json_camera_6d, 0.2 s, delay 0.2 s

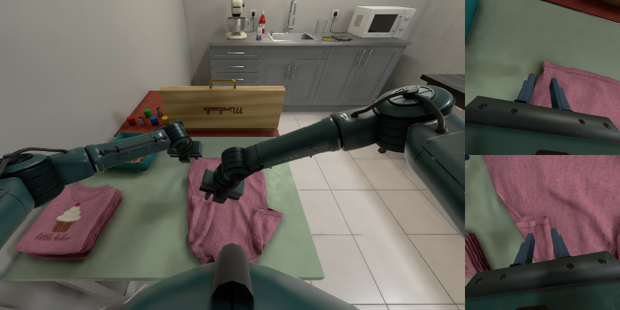R -57 132 560, -31 54 78, 94 29 17, 32. L -163 8 715, 0 29 96, 100 0 0, 30. Base. Head 0 43. Camera 1349, 0 -73 -68
{"right": {"position": [-0.057, 0.132, 0.560], "rotation": [0.135, -0.790, 0.599, 0.941, 0.291, 0.171], "gripper": 0.032}, "left": {"position": [-0.163, 0.008, 0.715], "rotation": [0.000, -0.957, 0.290, 1.000, 0.002, 0.004], "gripper": 0.030}, "base": [0.000, 0.000, 0.000], "head": [-0.001, 0.752]}

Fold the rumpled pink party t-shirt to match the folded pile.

{"right": {"position": [-0.061, 0.143, 0.573], "rotation": [0.119, -0.840, 0.530, 0.962, 0.229, 0.146], "gripper": 0.032}, "left": {"position": [-0.162, 0.014, 0.729], "rotation": [0.001, -0.957, 0.290, 1.000, 0.002, 0.004], "gripper": 0.030}, "base": [0.000, 0.000, 0.000], "head": [-0.001, 0.752]}
